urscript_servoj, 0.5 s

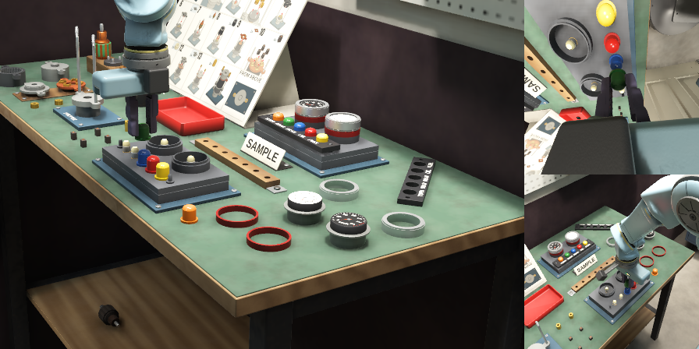R joints -23 25 -32 123 10 43 56, 465 -19 91, 0 0 -100, -100 2 0, 18. Torso joints 502. Camera -80 -1145 496, 52 78 -36, 84 -55 3
servoj([-0.3984, 0.4329, -0.5524, 2.1461, 0.1704, 0.7555, 0.9829])
rq_move(192)
set_torso([0.502])

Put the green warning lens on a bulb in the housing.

servoj([-0.4493, 0.4672, -0.5228, 2.1584, 0.2216, 0.7056, 1.0399])
rq_move(202)
